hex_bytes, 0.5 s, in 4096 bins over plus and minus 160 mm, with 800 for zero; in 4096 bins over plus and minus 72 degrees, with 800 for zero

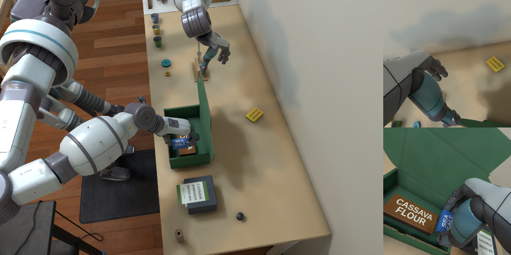R -71 943 556, 2 100 -1, 99 -2 11, 55, tips 21 17 153, 30 92 154, 6 94 155. L 65 815 842, -15 99 -6, -72 -15 -67, 97, tips 21 1 153, 30 -117 155, 6 -117 154. Base. Camera 1079, -2 84 55, 100 3 0

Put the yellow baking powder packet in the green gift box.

9308238DB8037F47EEA92800800800800800800800800800C57560B1187A8257C7305800800800800800800800800800800800800
